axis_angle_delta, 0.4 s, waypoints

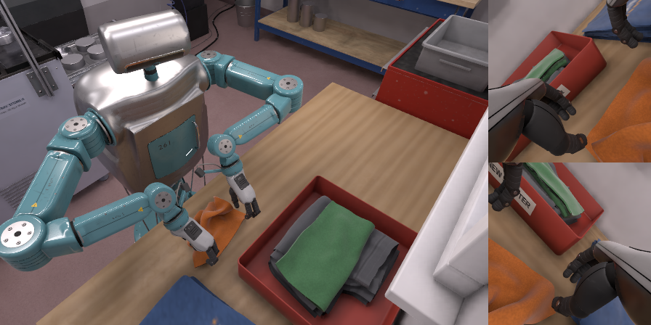R 481 -190 69, -1 0 -100, 99 11 -1, 36, tips 15 22 124, 21 72 125, 4 73 125. L 470 -11 69, 0 -1 -100, -100 8 0, 36, tips 15 -22 124, 21 -72 125, 4 -73 125. Base. Camera 821 -411 867, -44 51 -74, 75 66 0

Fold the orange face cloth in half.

right position: -0.4 -0.1 -1.4; rotation: -0.73 0.57 -0.37 0.1; gripper: 3.8; thumb: 0.0 -0.1 0.0; index: 0.0 0.1 0.0; middle: 0.0 0.0 0.0
left position: -0.4 -0.2 -1.3; rotation: -0.28 0.77 -0.58 0.2; gripper: 3.7; thumb: 0.0 0.2 0.0; index: 0.0 -0.1 0.0; middle: 0.0 0.0 0.0
base: 0.0 0.0 0.0
